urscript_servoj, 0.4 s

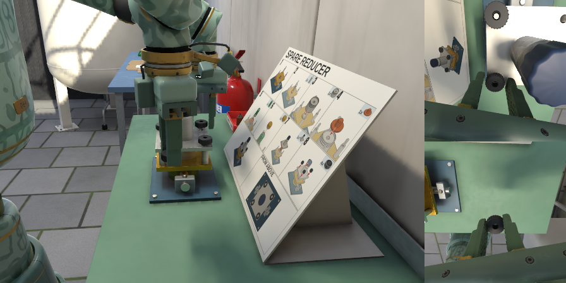R joints 109 37 -128 110 -106 69 -145, 422 -191 1013, 0 0 -100, 24 -97 0, 25. L joints 74 15 -84 78 104 -104 -7, 491 55 973, 0 0 -100, -98 21 0, 35. Torso joints 431. Base. Camera 420 -661 1225, 12 92 -38, 99 -13 2
servoj([1.9096, 0.6375, -2.2404, 1.9129, -1.8450, 1.2125, -2.5318]) # right
rq_move(197) # right
servoj([1.2830, 0.2701, -1.4738, 1.3637, 1.8118, -1.8136, -0.1271]) # left
rq_move(173) # left
set_torso([0.431])
set_base([0.000, 0.000, 0.0000])

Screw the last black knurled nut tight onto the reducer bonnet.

rq_move(255) # right
servoj([1.3406, 0.2696, -1.5584, 1.3622, 1.8445, -1.7477, 0.8234]) # left
set_base([0.000, 0.000, -0.0002])
